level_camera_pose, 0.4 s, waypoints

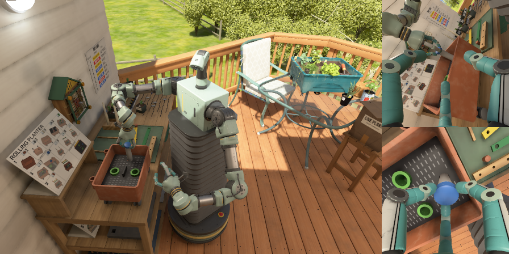R -378 932 1025, -19 97 16, 88 10 46, 35, tips 0 -24 146, 23 13 146, -22 13 146. L -142 922 815, -49 0 87, 75 50 42, 67, tips 0 42 146, 36 -21 147, -36 -21 146. Base. Camera 1999, 0 61 79, 100 -1 0
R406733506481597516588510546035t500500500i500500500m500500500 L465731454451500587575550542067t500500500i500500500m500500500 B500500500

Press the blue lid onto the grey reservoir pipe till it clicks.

R404735507484598514588508546021t500509496i486493495m513493495
